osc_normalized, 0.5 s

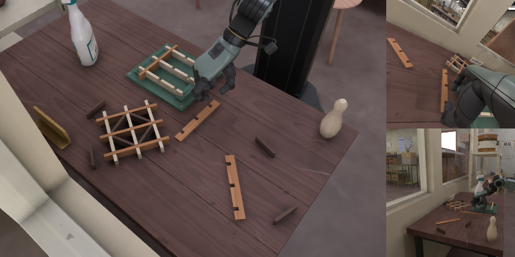R 577 -5 55, 5 5 -100, 85 -52 1, 19, tips 22 30 129, 23 83 131, 8 53 90, -13 48 79. Base. Camera 1151 296 777, -50 -33 -80, -52 85 -2

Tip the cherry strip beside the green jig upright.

[0.034, 0.017, 0.022, -0.157, 0.065, 0.553, 0.67, 0.000, 0.000, 0.000, 0.000, 0.000, 0.000, 0.000, 0.000, 0.000, 0.000, 0.000, 0.000, 0.000, 0.000, 0.000]
